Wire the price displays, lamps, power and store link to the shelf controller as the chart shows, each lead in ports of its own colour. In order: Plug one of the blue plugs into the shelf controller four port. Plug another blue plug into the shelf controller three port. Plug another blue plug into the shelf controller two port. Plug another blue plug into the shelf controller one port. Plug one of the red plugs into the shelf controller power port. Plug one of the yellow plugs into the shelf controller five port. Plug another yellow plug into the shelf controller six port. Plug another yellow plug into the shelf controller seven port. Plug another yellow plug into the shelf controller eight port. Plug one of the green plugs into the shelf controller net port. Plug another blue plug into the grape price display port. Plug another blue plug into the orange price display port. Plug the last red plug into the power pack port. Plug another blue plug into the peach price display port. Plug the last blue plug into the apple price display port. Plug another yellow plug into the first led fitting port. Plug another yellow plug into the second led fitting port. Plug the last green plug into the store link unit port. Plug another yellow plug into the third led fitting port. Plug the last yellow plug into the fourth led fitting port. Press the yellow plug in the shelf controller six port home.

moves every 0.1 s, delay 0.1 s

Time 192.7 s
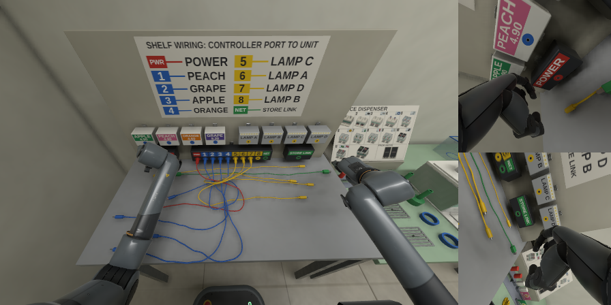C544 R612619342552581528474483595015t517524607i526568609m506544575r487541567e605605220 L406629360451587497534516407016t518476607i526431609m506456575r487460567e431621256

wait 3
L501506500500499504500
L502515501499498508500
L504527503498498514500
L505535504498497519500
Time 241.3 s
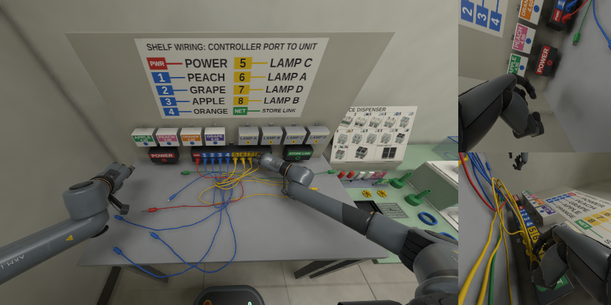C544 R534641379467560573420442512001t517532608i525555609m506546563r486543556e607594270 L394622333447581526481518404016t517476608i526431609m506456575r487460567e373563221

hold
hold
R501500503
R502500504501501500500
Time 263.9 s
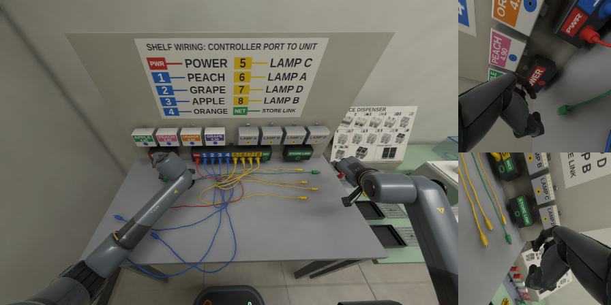C544 R612620342552581528474483595016t517524608i526568609m506544575r487540567e603607222 L421633355451587499534518407016t518476608i526431609m506456575r487460566e414615256

R500500500 L500499500
hold
hold
L500500500
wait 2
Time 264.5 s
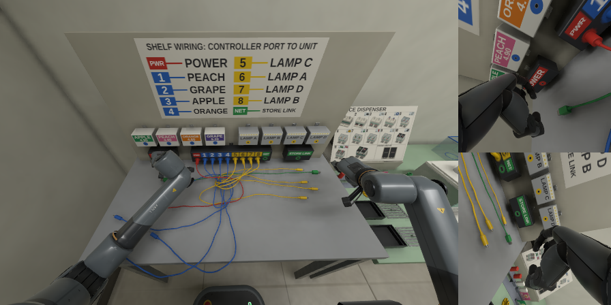C544 R612620342552581528474483595016t517524608i526568609m506544575r487540567e603607222 L422632355452588499534517408016t518476608i526431609m506456575r487460566e414615255

L501504498498501501500t500506500i501494500
L501509495495501502500t500511502i501489502
L501516491491502503500t500515510i501488508
L503521488488503504500
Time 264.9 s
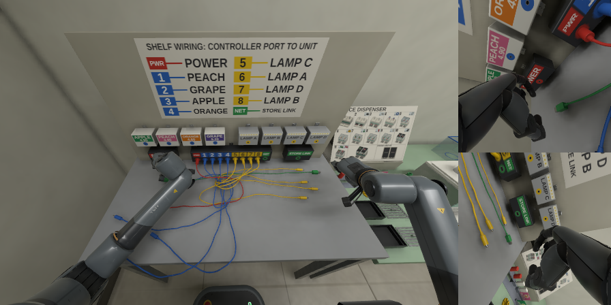C544 R612620342552581528474483595016t517524608i526568609m506544575r487540567e603607222 L422635353451587495533513406028t518484609i527423611m506456575r487460566e414615255

L503524487487504505500i500494506
L503523487488504505500i500497502
L502517490491503503500
L501511493494502502500
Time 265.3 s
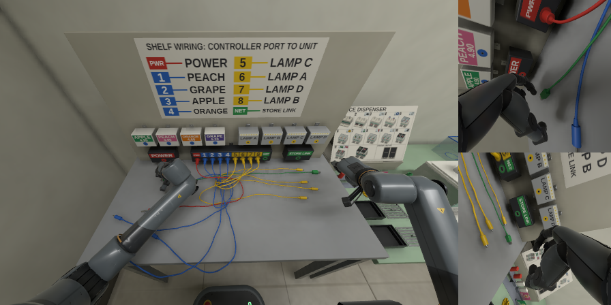C544 R612620342552581528474483595016t517524608i526568609m506544575r487540567e603607222 L423645347444581483526497404040t517493618i527415619m506456575r487460566e414616254

L501506497497501501500
L501502499499500500500
hold
hold
hold
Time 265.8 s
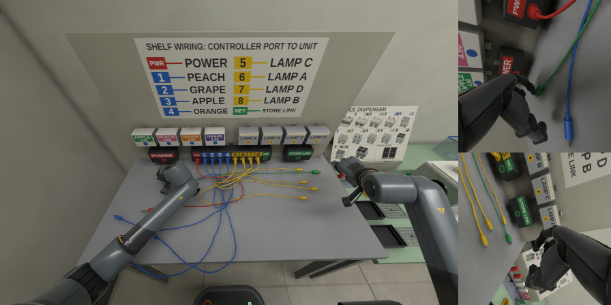C544 R612620342552581528474483595016t517524608i526568609m506544575r487540567e603607222 L423647346443580480525494403040t517492618i527415619m506456575r487460566e415616254

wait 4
L500502500
L500503500
L500504499
hold
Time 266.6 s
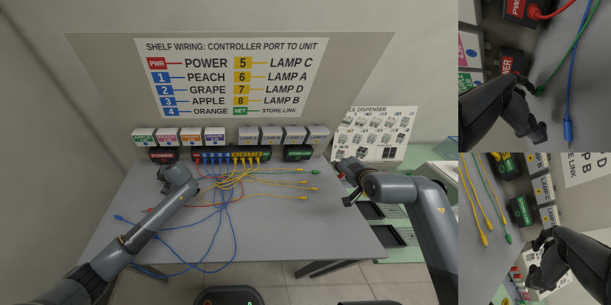C544 R612620342552581528474483595016t517524608i526568609m506544575r487540567e603607222 L424647346443580480525494403040t517492618i527415618m506456575r487460566e415616254

L500504497
L500504496
L500504495i500500501
L500504494
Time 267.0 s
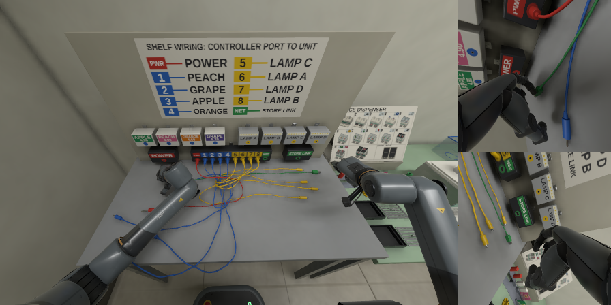C544 R612620342552581528474483595016t517524608i526568609m506544575r487540567e603607222 L424647346443580481526495403040t517492618i527415618m506456575r487460566e415616253

L500503494i500498501
L499503495
L499503495i500498500
L499503494
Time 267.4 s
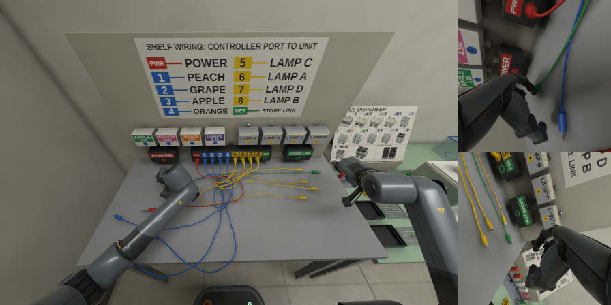C544 R612620342552581528474483595016t517524608i526568609m506544575r487540567e603607222 L424648343443580481525495403040t517492618i527415619m506456575r487460566e414617251

L499502495
L499499496
L500493496
L500489497i500501500
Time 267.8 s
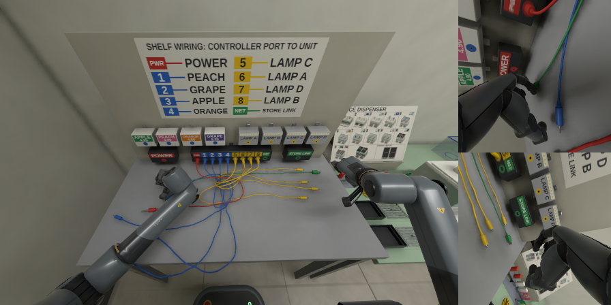C544 R612620342552581528474483595016t517524608i526568609m506544575r487540567e603607222 L424648340443580480525494403041t517492618i527414619m506456575r487460566e414617249

hold
L500498500
hold
hold
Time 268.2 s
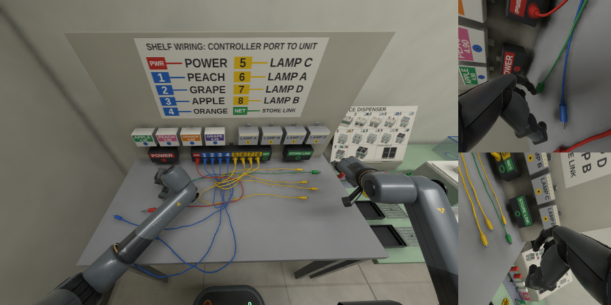C544 R612620342552581528474483595016t517524608i526568609m506544575r487540567e603607222 L424645340443580480525494403041t517492618i527415619m506456575r487460566e414617249

hold
L499493505503498499500t500495493i500505493e498497504
L497486512507497498500t500489490i499511490
L495476521513495496500t500489492i499511492
L494470526516492494500t500490496i499510497
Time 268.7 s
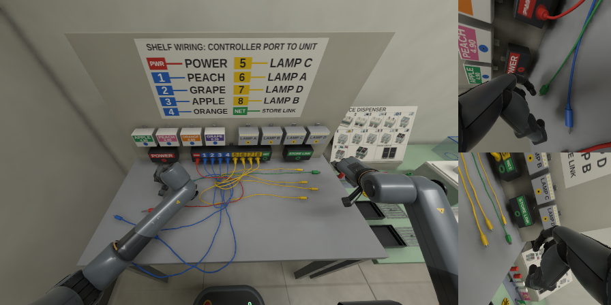C544 R612620342552581528474483595016t517524608i526568609m506544575r487540567e603607222 L423642343445582483528498404031t518487612i527421612m506456575r487460566e413616251

L496474523514493495500t500497498i500504498
L497482516510496497500t500492498i499508497m500500498r500500498
L498491507505498499500t500499500i500501500m500500501r500500501
Lt500499500i500500501m500500501r500500501
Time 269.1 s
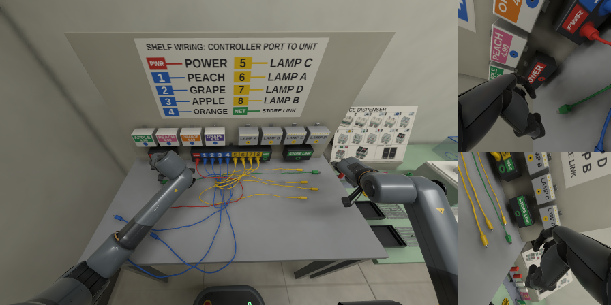C544 R612620342552581528474483595016t517524608i526568609m506544575r487540567e603607222 L421632353452587495537515408017t518477607i526431608m506456574r487460566e415615255

Lt500498499i500504499m500500499r500499500
Lt500500501i500499500m500499500r500499500
Lt500501501i500498501m500500501r500500501
Lm500500501r500501501
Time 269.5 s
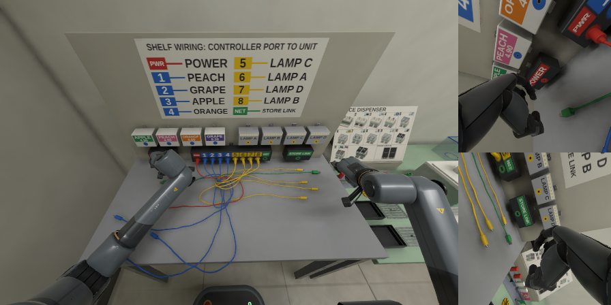C544 R612620342552581528474483595016t517524608i526568609m506544575r487540567e603607222 L421631353452587495538516409013t518475607i526434607m506456574r487459566e415615256

hold
hold
L500506500500500504500
L501515500499501508500
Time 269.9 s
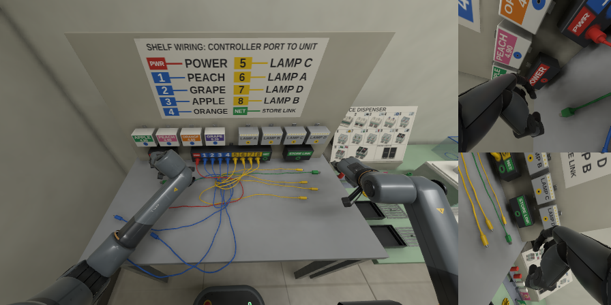C544 R612620342552581528474483595016t517524608i526568609m506544575r487540567e603607222 L421632353451587496538517409016t518476608i526431609m506456575r487460567e415615256

L502526500498501514500
L502535499497500519500
L501537499498501518500
L501534500498501514500e503500505
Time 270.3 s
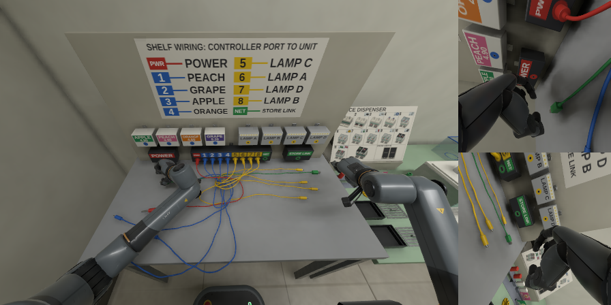C544 R612620342552581528474483595016t517524608i526568609m506544575r487540567e603607222 L421644353432573493532521408016t518476608i526431609m506456575r487460567e416616256

L500526500499500509500
L500519500500500504500
L500513499
L500507499
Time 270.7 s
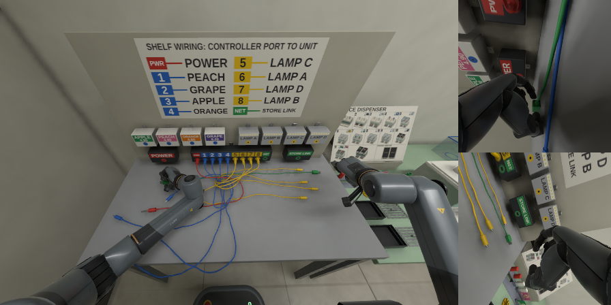C544 R612620342552581528474483595016t517524608i526568609m506544575r487540567e603607222 L421653353424564492529523407016t518476608i526431609m506456575r487460567e418616258

L499506499
hold
Lt503502501
hold
L498504500500500500500t504502501
Lt505502502
Lt505502502
hold
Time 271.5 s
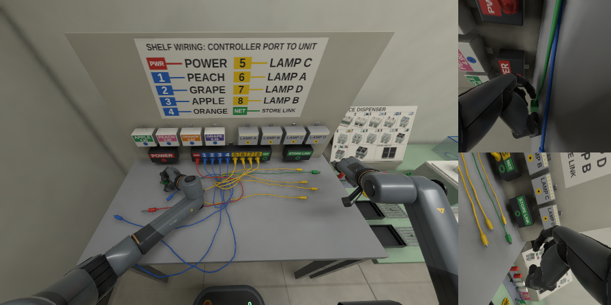C544 R612620342552581528474483595016t517524608i526568609m506544575r487540567e603607222 L421654353424564492529523407015t515475607i526431609m506456575r487460567e418616259

Lt506503502
hold
Lt504499501i500503500
Lt502496501i500505500
Li500505500
Li500505500
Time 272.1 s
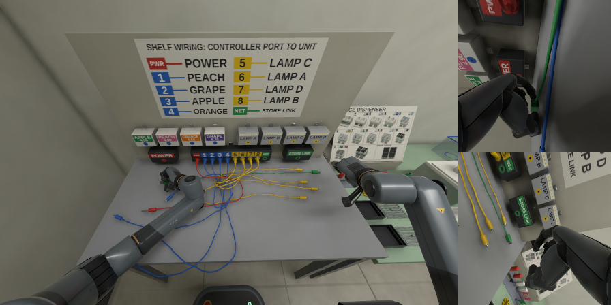C544 R612620342552581528474483595016t517524608i526568609m506544575r487540567e603607222 L421654353424564492529523407012t515474607i526435609m506456575r487460567e418616259

Lt502498500i499505500
Lt502498500i499505500
Lt502497500i499505500
L499504499t502497500i500505500
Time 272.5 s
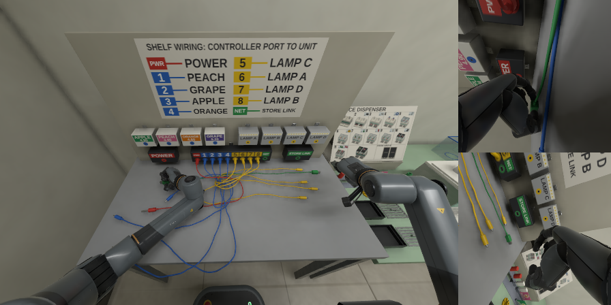C544 R612620342552581528474483595016t517524608i526568609m506544575r487540567e603607222 L421654353424564493529524407007t516471607i525439609m506456575r487460567e418616259

Lt502497500i500505500
Lt502498499i500503498r500500499
Lt502491496i499510494m500500497r500500497
Lt503483492i499517489
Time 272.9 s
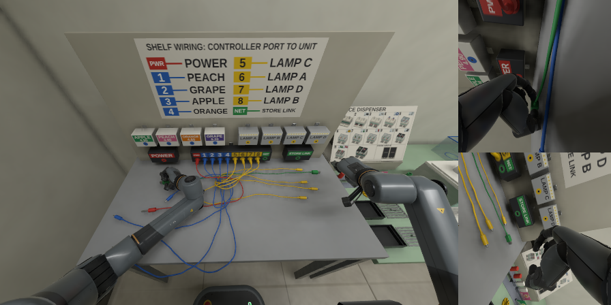C544 R612620342552581528474483595016t517524608i526568609m506544575r487540567e603607222 L421654353424564493529524407004t516469608i525441609m506456575r487460567e418616259

L499503499t504481491i499518488m500500497r500500497
L499500499t504480490i499520487m500500497r500500497
L499497499499500500500m500500497r500500497
L499492499m500500497r500500497
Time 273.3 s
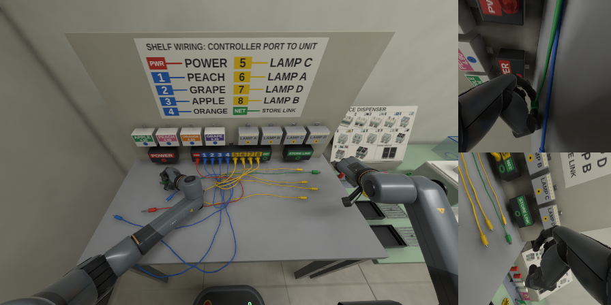C544 R612620342552581528474483595016t517524608i526568609m506544575r487540567e603607222 L421654353424564493529523407003t516468607i525442609m506456571r487460562e418616258

L500490499t503484492i499517490m500500497r500500497
L500493499t502488495i499513493m500500497
Lt502491496i499510494m500500497r500499497
Lm500500497
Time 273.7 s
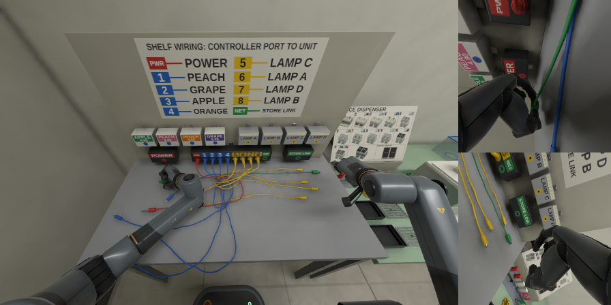C544 R612620342552581528474483595016t517524608i526568609m506544575r487540567e603607222 L421651353424564492529523407003t516468608i525442610m506456567r487460559e417616258

Lm500500497
Lm500499498r500499499
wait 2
R499500500500499500500
R496499502501498501500
R491496504502496501500
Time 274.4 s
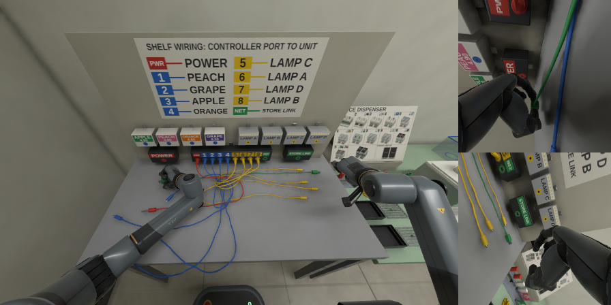C544 R612620342551581529474483595016t517524608i526568609m506544575r487540567e603607222 L421651352424564492529523407004t516469608i525442609m506455563r487458557e417616258

R484493506504492501500
R478490508506489502500
R473486510508487503500
R468481511510485504500
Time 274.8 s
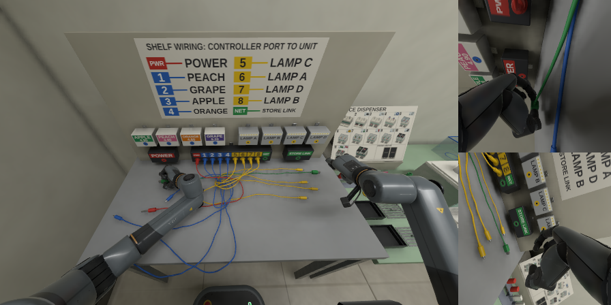C544 R607618345547580537466479591016t517524608i526568609m506544575r487540567e603606222 L421651352424564492529523407004t516469608i525442609m506455563r487458557e417616258

R465476510513484505500
R464470509516485506500
R465465508518486507500e497503500
R468459506520487508500
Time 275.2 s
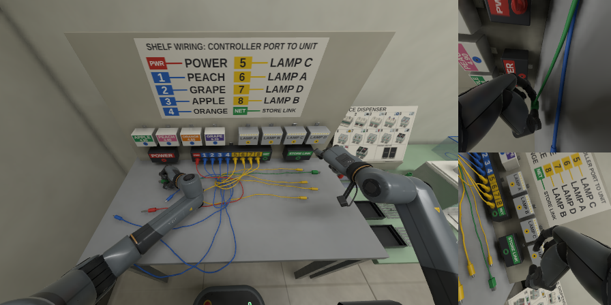C544 R589606350529573562447458574016t517524608i526568609m506544575r487540567e603606222 L421651352424564492529523407004t516469608i525442609m506455563r487458557e417616258

R474454504521490509500
R483451503522494510500e500500500
R492450501522498512500e501498499
R502451500522502513500e500499500
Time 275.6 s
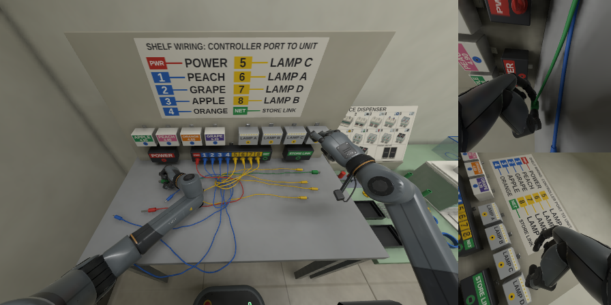C544 R577586353509553584445432549016t517524608i526568609m506544575r487540567e603607222 L421651352424564492529523407004t516469608i525442609m506455563r487458557e417616258

R513455500520507513500e500501501 L500500500
R522462500516513512500e499502503
R527471500511517511500e497504504
R529480500506519510500e498503505
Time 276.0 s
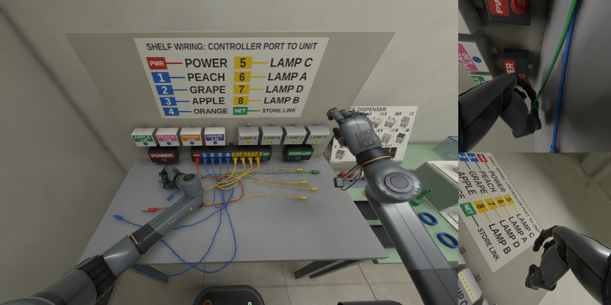C544 R582565354510529595465412531016t517524608i526568609m506544575r487540567e604606222 L421651353424564492529523407004t516469608i525442609m506455563r487458557e417616258

R530495501498520508500e500502506
R527508501491520506500e501501507
R520521500484518503500e502499507
R512531498478514501500e503498507
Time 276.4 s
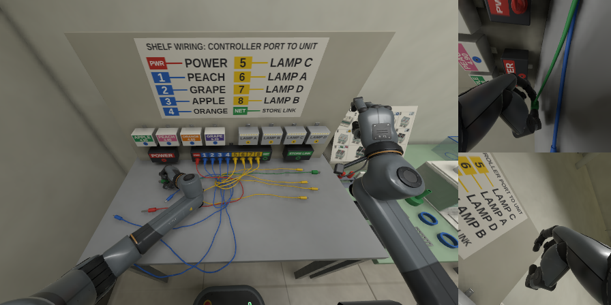C544 R594561354530530590483408536016t517524608i526568609m506544575r487540567e604606225 L421651353424564492529523407004t516469608i525442609m506455563r487458557e417616258

R504538496474510499500e504498507
R497542493472506497500e504498507
R492543490471502495500e504497507
R488540487471498494500e504497506
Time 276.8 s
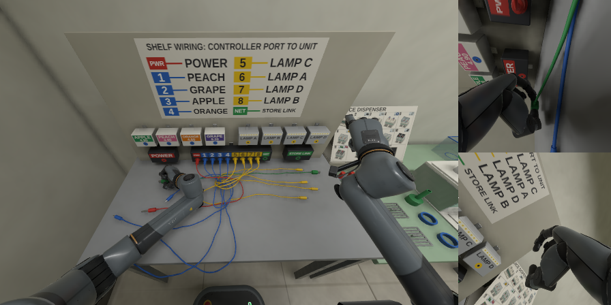C544 R599576352546557568493426567016t517524608i526568609m506544575r487540567e606605227 L421651353424564492529523407004t516469608i525442609m506455563r487458557e417616258

R486535485473495495500e504497506
R485530484476494495500e503498505 L500500500
R486525485480493495500e503498505
R489520488484494497500e502498504
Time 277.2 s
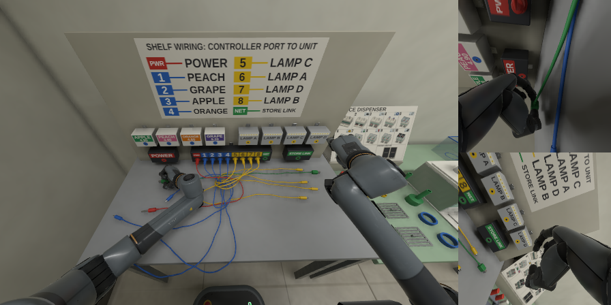C544 R593596344551577540483464592016t517524608i526568609m506544575r487540567e607605229 L421651353424564492529523407004t516469608i525442609m506455563r487458557e417616258

R493514490488495498500e501499503
R496508494492497498500e501499502
R498503497e500500502
hold
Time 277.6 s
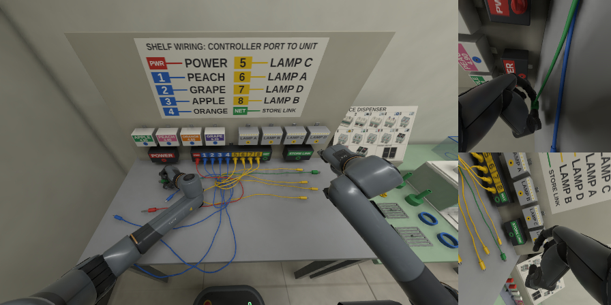C544 R590602339552580529474482595016t517524608i526568609m506544575r487540567e607604230 L421651353424564492529523407004t516469608i525442609m506455563r487458557e417616258

Lt501491496r500499500
hold
hold
L500495500
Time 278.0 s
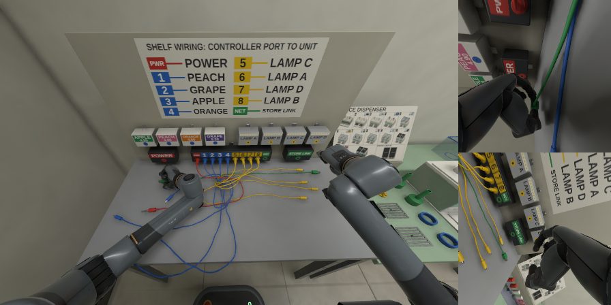C544 R590603339552581528474484595016t517524608i526568609m506544575r487540567e607604230 L421651353424564492529523407004t516469607i525442609m506455563r486457557e417616258

L500487500
L502477499499502501500
L505469498497504503500
L511468496493508506500
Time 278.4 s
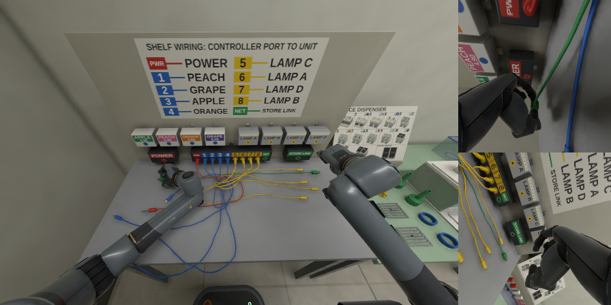C544 R590603339552581528474484595016t517524608i526568609m506544575r487540567e607604230 L421645353423564493527523407004t516469607i525442609m506455563r486457557e416615258

L517471494489513509500e491493506
L521474493486516511500
L522477493485517511500t502490496i499511493
L522480494484516511500t502491496i499510494
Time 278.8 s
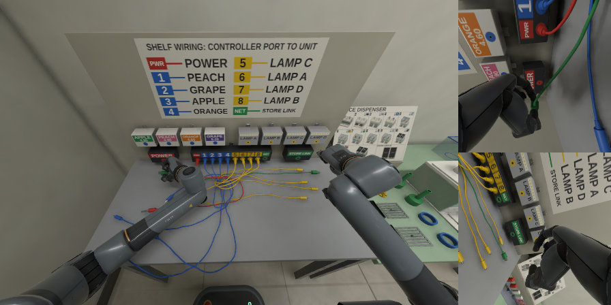C544 R590603339552581528474483595016t517524608i526568609m506544575r487540567e607604230 L428632351415553499507510401004t515469607i525442609m506455563r486457557e413613260

L522482494483515512500
L521486494482514512500
L520489495481513512500
L520492495481512512500
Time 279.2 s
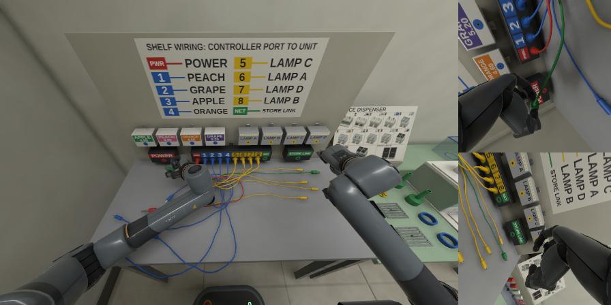C544 R590603339552581528474483595016t517524608i526568609m506544575r487540567e607604230 L438623349408539509484483403004t515469607i525442609m506455563r486457557e412610264

L520495495480510512500
L519498495479509512500
L519501496479508512500e514495519
L519503497479507512500e516494519
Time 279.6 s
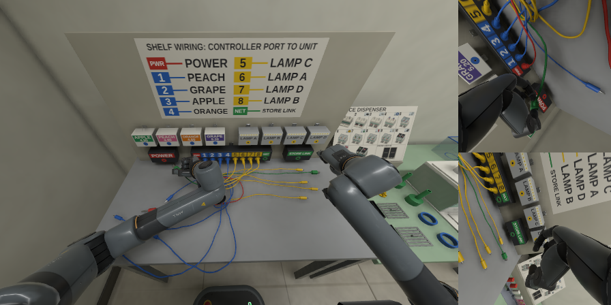C544 R590603339552581528474483595016t517524608i526568609m506544575r487540567e607604230 L446621347405526515474451417004t515469607i525442609m506455563r486457557e416608271

L519503497479507512500t502489495i499512492e521498514
L519502497479507513500t502491496i499510493e535514498
L519502496479507513500t502490496i499511493e549525484
L519503495478507513500t503488495i499513492e551522480
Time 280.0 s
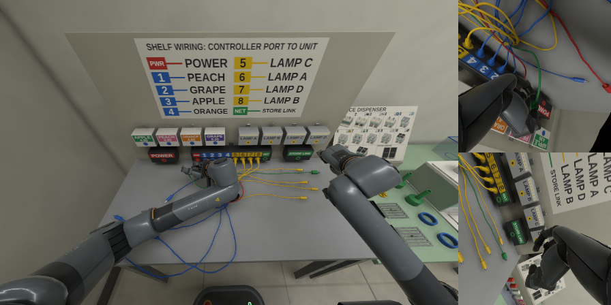C544 R590603339552581528474484595016t517524608i526568609m506544575r487540567e608604230 L454621346403514519477425438004t515469607i525442609m506455563r486457557e427610276

L518503495479508513500t503485493i499515490e548514482
L514503496483507511500t504483492i499516489e536508487
L510502498488504507500t504481491i499518487e524504492
L505500499494502504500t504484492i499516489e513501496
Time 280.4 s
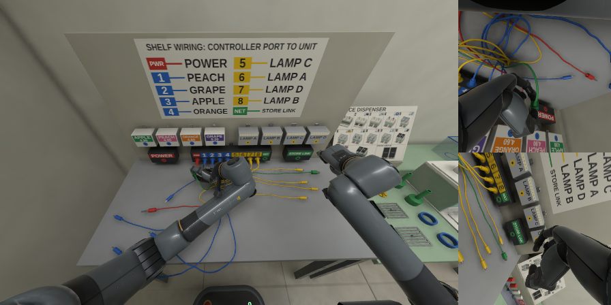C544 R590603339552581528474483595016t517524608i526568609m506544575r487540567e607604230 L462622344404503528488405471004t515469607i525442609m506455563r486457557e447616269

Lt503488495i499513492m500500499r500499499
Lt502491496i499510494
hold
hold
Lm500500501r500501500
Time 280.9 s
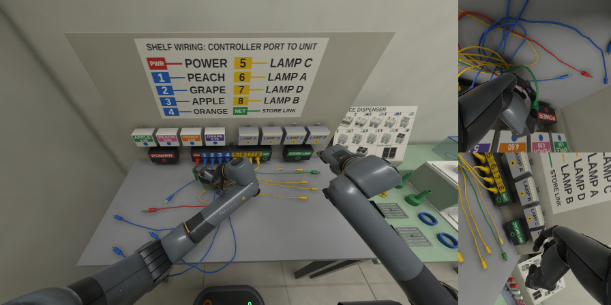C544 R590603339552581528474483595016t517524608i526568609m506544575r487540567e607604230 L464622344405502530491403476004t515469607i525442609m506455562r486456556e450617268

L500500500
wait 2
B500500499
B500500491
B500500476
R501500499 L501500500 B500500460
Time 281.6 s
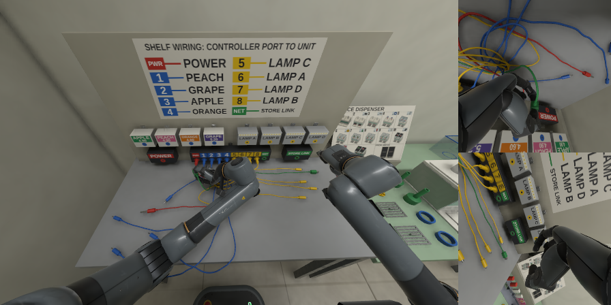C544 R590603339552581528474484595016t517524608i526568609m506544575r487540567e608604231 L464622344405502530491403476004t515469607i525442609m506455563r486457556e450617267

B500500448
R502500499 L503499499 B500500439
R501500499 B500500433
L500500500 B500500429
